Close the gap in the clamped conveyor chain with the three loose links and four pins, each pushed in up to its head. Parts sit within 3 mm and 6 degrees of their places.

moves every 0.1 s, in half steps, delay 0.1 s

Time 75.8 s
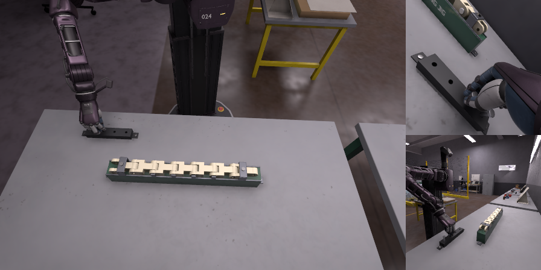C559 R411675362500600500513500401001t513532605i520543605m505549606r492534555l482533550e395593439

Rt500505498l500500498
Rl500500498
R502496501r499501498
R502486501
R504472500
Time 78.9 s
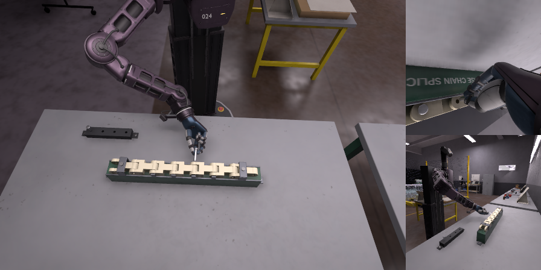C559 R497667335503499400571570502000t513533604i520541605m505548605r491534551l482533547e428611390

R501500498
R500500496496498500500
R501498494494498499500
R499498493
R500498491
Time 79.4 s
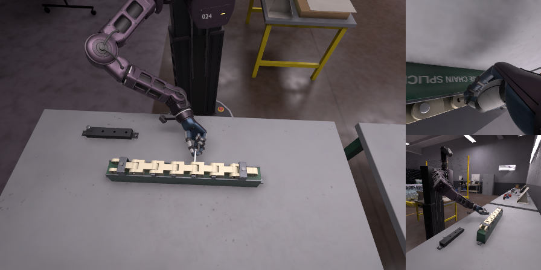C559 R497667333504496400571570500000t513533604i520541605m505548605r491534551l482533547e428612390

R501498489
R502500492
R502500492
R500500491
R500498491499500502500
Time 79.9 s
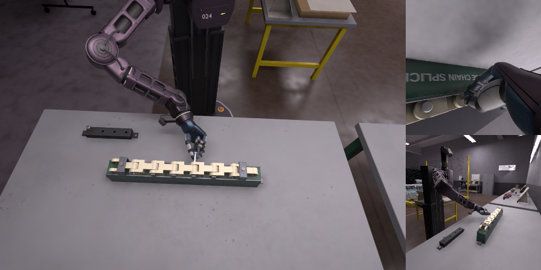C559 R497667330504495400571570499000t513533604i520541605m505548605r491534551l482533547e428612389

R502498492
R502498492
R501498494
hold
hold
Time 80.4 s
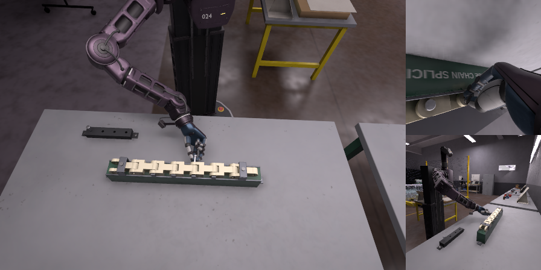C559 R496667328504495400571571499000t513533604i520541605m505548605r491534551l482533547e429612389

hold
Rt500502500i500499500m500498499
R503498504t499500500i500499500m500499500
R503500504t500498500i500502500m500502500
R503500504t500496500i501506501m500504500
R503500504t500490500i500514500m500511500r500500501l500500501
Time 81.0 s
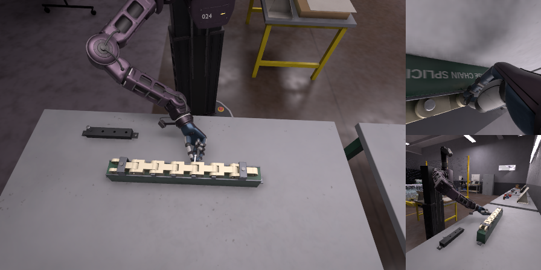C559 R497667328504495400571571499002t512531605i520541605m506550605r491534551l482533547e429612389

R504500506t500489500i501519500r500500502
R504500511t500492500i500516498m500505500
R504498515t500497500i500507499r500500502l500500501
R502498523l500500501
R501498530r500500502l500500501
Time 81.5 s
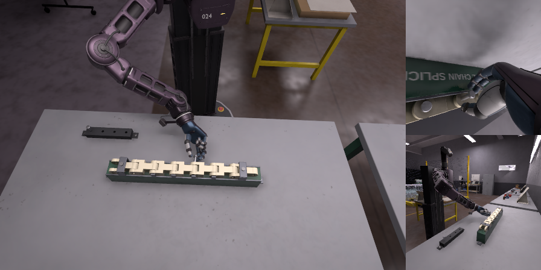C559 R497667330504495400571571499026t512521605i520559605m506558605r491534553l482533548e429612389

R498490526l501500501
R495480515l501500501
R493476501
R494480490l500500501
R498488481
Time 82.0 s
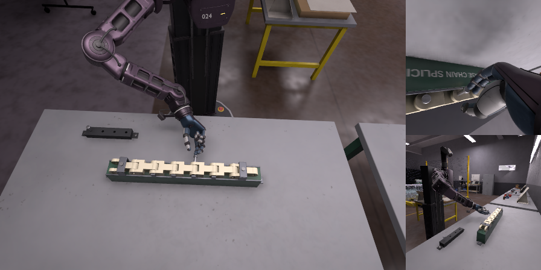C559 R496663334504495400571571499025t512521605i520558605m506558605r491534555l482533549e426611391

R501496476
R501500476
R501500480e509492491
R501500485e505492494
R503498490
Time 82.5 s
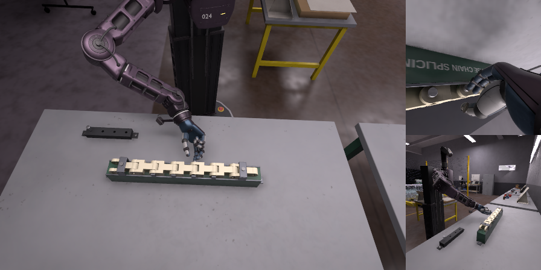C559 R495662328504495400571571499025t512521605i520558605m506558605r491534555l482533550e427609390

hold
hold
R500494518i500499501
R493492537504506500500
R463490547517528502500
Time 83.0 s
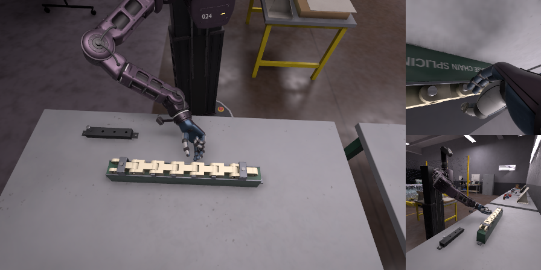C559 R495662330504495400571571499025t512521605i520558605m506558605r491534555l482533550e427609389

R431490544532550503500
R407492538544564497500
R395494535549572491500
R390494532548574484500
R386494530547576479500
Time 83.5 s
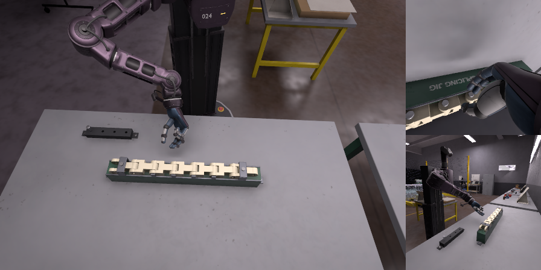C559 R473661340457529414571570488024t512521605i520557606m506558605r491534555l482533550e420603394

R385492530545576469500
R383492529539574462500
R379492527532572453500
R379494527528570449500
R378494529521570444500
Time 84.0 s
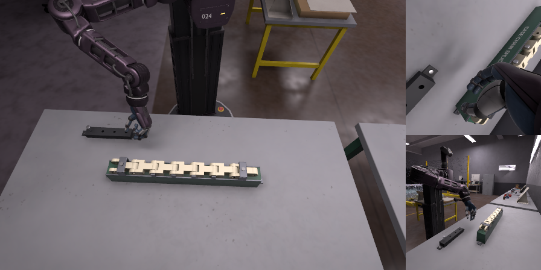C559 R444661349435567464576555466024t512521605i520557606m506558605r491534555l482533550e406596410

R378494529514568440500
R375494531507566436500
R377496532498564436500
R384502531493560438500
R399508528489552445500
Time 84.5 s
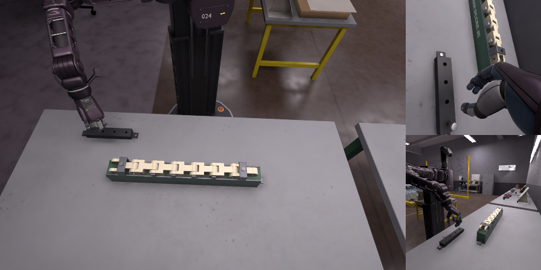C559 R410661360479598503561516422024t512521605i520557606m506558605r491534555l482533550e396592435

R440520517492532467500
R476528508496514487500
R500520500e503530504
R504508500
hold
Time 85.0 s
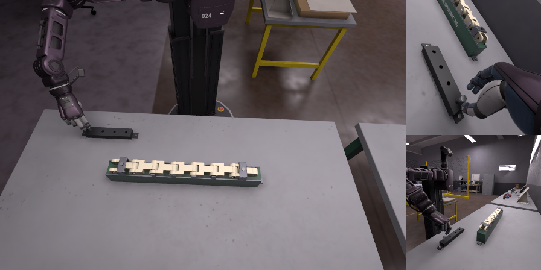C559 R399666363500600500546500411024t512521605i520557606m506558605r491534555l482533550e395595442

R504500502
hold
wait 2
R505498498
hold
hold
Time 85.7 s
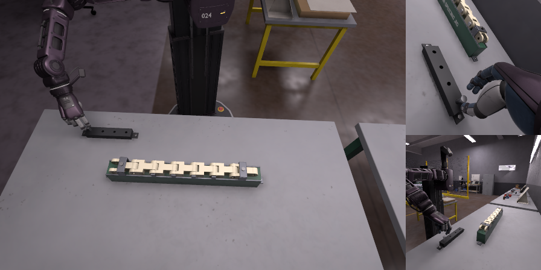C559 R399666363500600500546500411024t512521605i520557606m506558605r491534555l482533550e395596443

hold
R503504499
R503510499
R503518499501500498500
R504524502
R502528501
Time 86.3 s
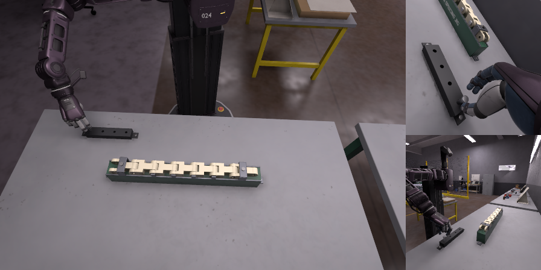C559 R399668362500600500546500411024t512521605i520557606m506558605r491534555l482533550e395596441

R502528501t500506500i500493500m500495500
R504522500
R503512499i500493499m500495500
R502504501t500505500i500493499m500495500
Rt500505500i500494500m500495500
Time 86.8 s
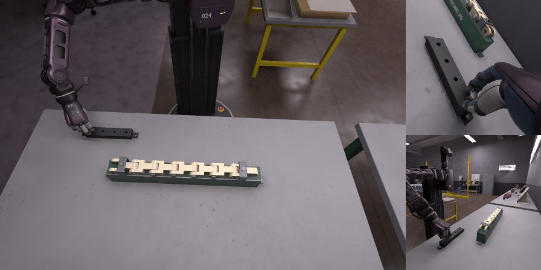C559 R399675362501600500546500411013t513526605i520551606m506554605r491534555l482533550e396597438

Rt500505500i500495500m500495500
Rt500505500i500495500m500494500
Rt500505500m500494500
Rt500502499i499499499m500498499
Rt500506498i499498499m499498498r500500499l500500499
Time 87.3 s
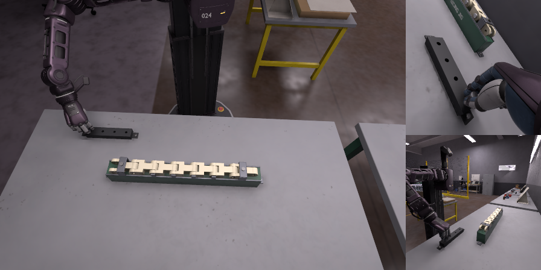C559 R399675362501600500546500411002t513531605i521544606m506547606r491534555l482533550e396597438

Rr500500498l501500498
hold
Rr500500498l501500498
hold
Rt500504498r500500498
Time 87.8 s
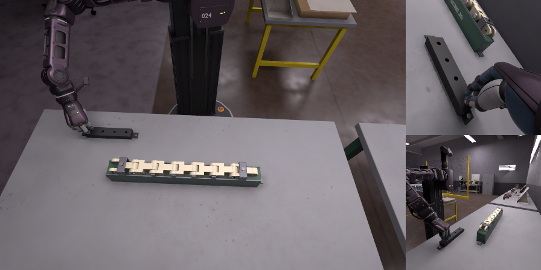C559 R399675363500600500546500411000t513533605i520543605m505548606r491534553l482533548e396597438

hold
Rl500501499
hold
hold
hold
R502486501
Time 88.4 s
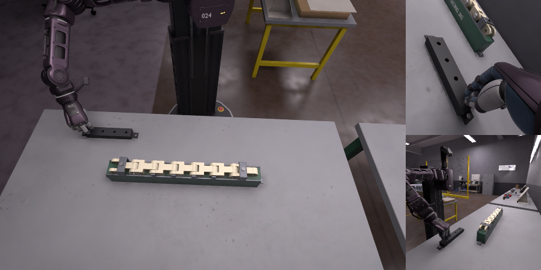C559 R399675363501600500546500411000t513533604i520543605m505548605r492534551l482534546e396597438

R504470502
R513454500502494505500
R529448496503484513500
R561462490507466526500
R593482484512446539500
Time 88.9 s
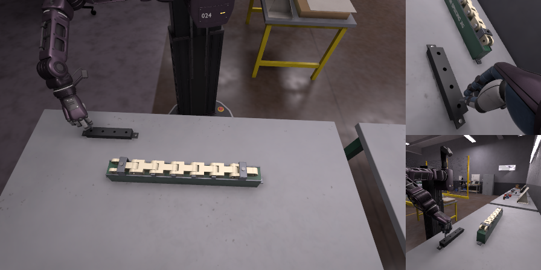C559 R403666362494600501553504415000t513533604i520543605m505548605r492534551l482534546e395595441

R618496479513434549500
R625502478510430552500
R629504479504428554500t499503499m500497498
R630504482499426555500
R631504485492426552500
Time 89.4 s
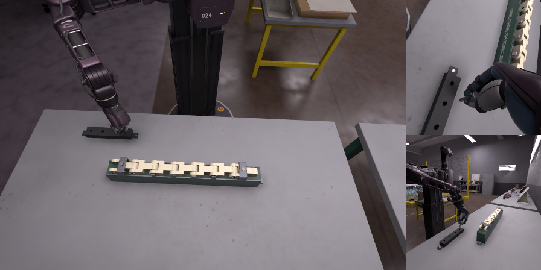C559 R432665356451587493581542460000t512533604i520543605m505548605r492534551l482534546e400593422

R632504486487426549500
R630506487479428543500e572510404
R630506487472428538500
R628504486465430530500
R623506486462434521500
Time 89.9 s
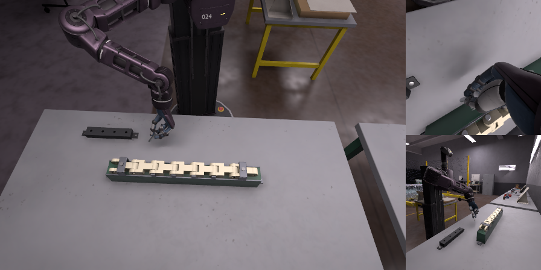C559 R465666350442557442569572501000t512533604i520542605m505548605r492534551l482534546e417597396

R622508485456436512500
R623508483452438503500
R623508483448442492500
R617508480447446485500e550548485
R600506474453456481500e540544491
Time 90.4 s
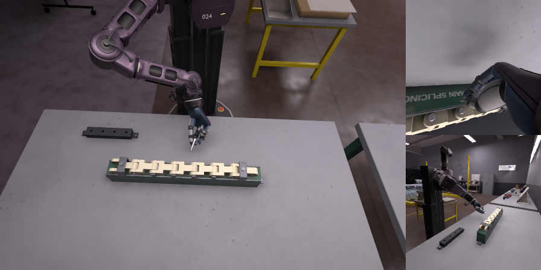C559 R499666343482520404563577504000t512533604i520542605m505548605r492534551l482534546e434606384

R580506466465468480500
R545504464479482487500
R514502467492492494500
R499500479
R496500491500500500500
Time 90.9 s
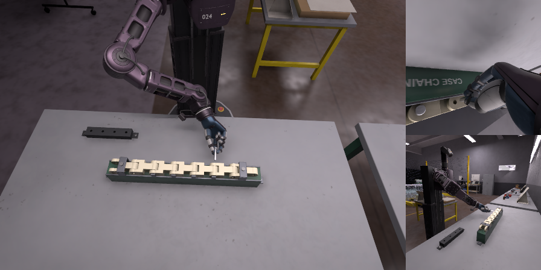C559 R513667335503499400571570501000t512533604i520542605m505548605r492534551l482534546e441614382

R498498499
hold
hold
R500500500
R499500497497500501500
R498500495497498501500
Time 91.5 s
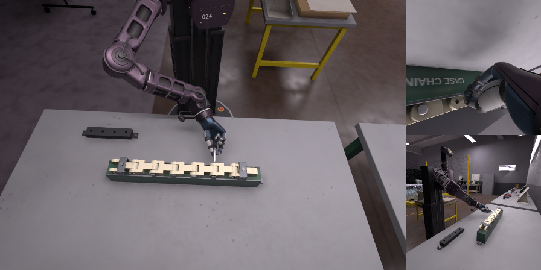C559 R513667334503499400571571501000t512533604i520542605m505548605r492534551l482534546e441614382

R499500493496498500500
R499500493
R501500494
R502498492
R503498490
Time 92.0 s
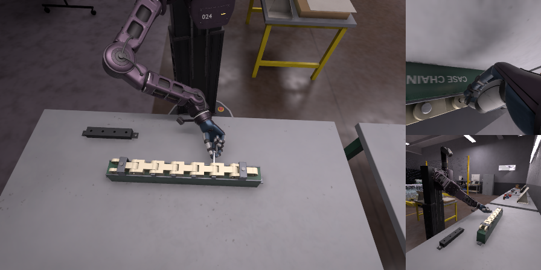C559 R512667332504496400571571500000t512533604i520542605m505548605r492534551l482534546e441614383

R501498489
R500498491
R500498491
R502498492
R502498492
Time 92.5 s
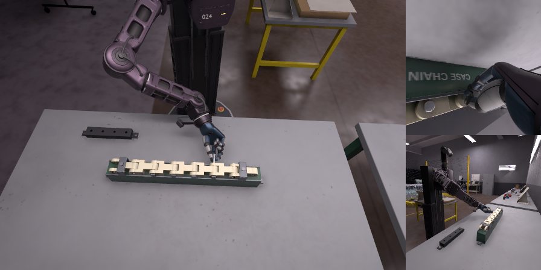C559 R512667329504496400571571500000t512533604i520542605m505548605r492534551l482534546e441614382

R501500494
hold
R502498501
hold
hold
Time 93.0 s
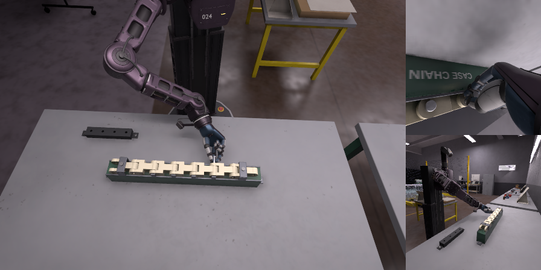C559 R512667327504496400571571500000t512533604i520542605m505548605r492534551l482534546e442614382

hold
hold
R501500503
hold
hold
R501498503
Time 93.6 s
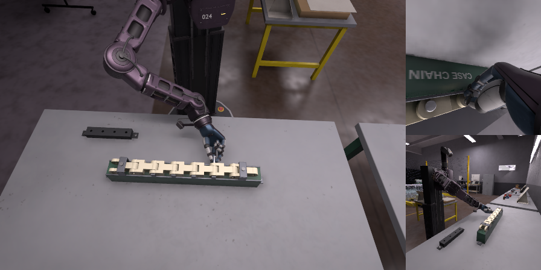C559 R512667327504496400571571500000t512533604i520542605m505548605r492534551l482534546e442614382

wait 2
R501498503t500501500m500498500
R500498504t501500500m500499500
Rt500498500i500502500m500502500
R503500504t500496500i500505500m500504500
R504500504t500489500i501516501m500511500r500500501l500500501
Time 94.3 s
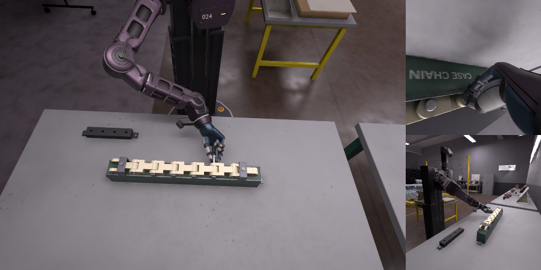C559 R512667328504496400571571500002t513531604i520543605m505549605r492534551l482534546e441614382

R504498506i501517500m500513499r500500502
R503498508t500493500i500512499m500507499r500499502
R501498512i499503499m500501500r500499502l500500501
R501498521r500500502l500500501
R502498528i500499501l500500501
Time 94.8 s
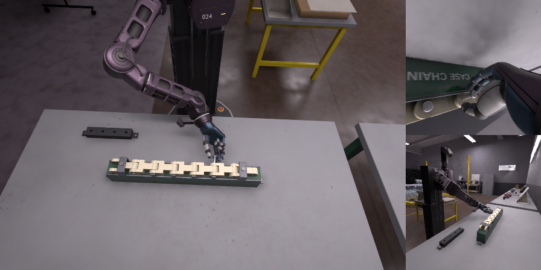C559 R513667329504496400571571500026t512521604i520559605m505560605r492533553l482534547e441614382

R500494527l500500501
R498490521r500500501l500500501
R496482513e491484500
R494476504
R496482491
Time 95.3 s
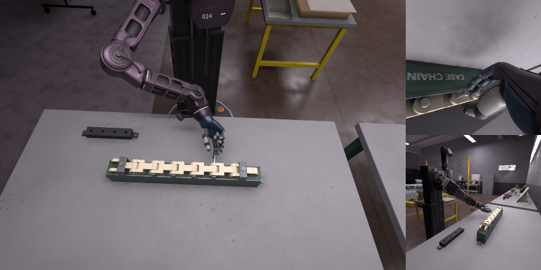C559 R512664334504496400571571500025t512521604i520558606m505559605r492534555l482534549e440613383

R498492481l501499501
R500496478
R500498478
R501498480
R502498483
